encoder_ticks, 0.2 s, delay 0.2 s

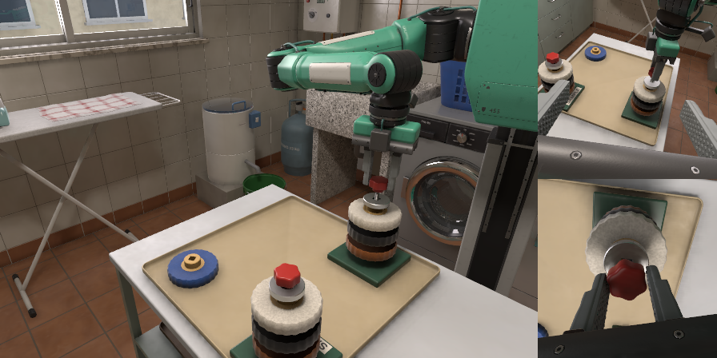R joints 74 49 -74 116 -98 98 -119, 515 -214 199, 0 0 -100, -8 100 0, 37. L joints 58 39 -38 104 110 -66 141, 592 78 392, 5 -93 -36, -100 -4 -4, 110. Torso joints 710. Base. Camera 1185 -3 533, -73 -52 -44, -58 82 -1
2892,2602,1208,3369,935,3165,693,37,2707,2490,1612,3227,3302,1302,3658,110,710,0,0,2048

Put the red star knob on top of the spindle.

2890,2605,1207,3372,934,3164,687,0,2707,2490,1612,3227,3302,1302,3658,110,710,0,0,2048
